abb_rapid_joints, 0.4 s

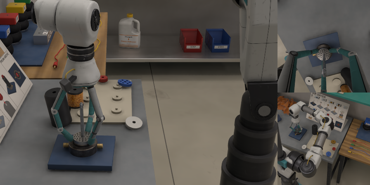R joints 103 -7 -102 74 -80 79 -60, 458 234 58, 1 1 -100, 77 -64 0, 44, tips 0 -28 199, 25 14 199, -24 14 199. Torso joints 279. Base. Camera 250 1069 606, 8 -89 -45, -99 -10 2
MoveAbsJ [103.1,-7.4,-102.2,74.3,-79.7,78.6,-59.9], vmax, fine, tool0;
g_MoveTo 43.6;
Set_thumb [0.0,-27.9,199.4];
Set_index [25.2,14.0,199.3];
Set_middle [-24.2,13.7,198.7];
Set_torso [279.0];
Set_base [0.0,0.0,0.0];

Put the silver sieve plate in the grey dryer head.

MoveAbsJ [106.0,-3.2,-99.0,76.7,-76.2,82.6,-61.8], vmax, fine, tool0;
g_MoveTo 50.4;
Set_thumb [0.0,-32.2,199.5];
Set_index [28.4,15.5,199.4];
Set_middle [-27.8,16.0,198.8];
Set_base [-0.1,0.0,0.0];
